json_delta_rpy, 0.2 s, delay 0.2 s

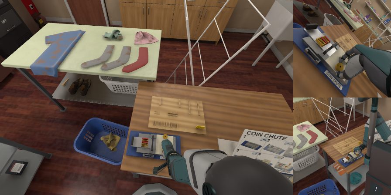R 60 404 69, 0 0 -100, 4 100 0, 18, tips 10 23 124, 20 67 126, 7 45 71. Base. Head 85 55. Camera -54 245 826, 5 57 -82, 100 -9 0

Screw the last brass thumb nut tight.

{"arm": {"grip": 0.00, "thumb": {"thumb_x": 7.6, "thumb_y": 7.9, "thumb_z": -1.0}, "index": {"index_x": -4.8, "index_y": -7.3, "index_z": -2.0}}}
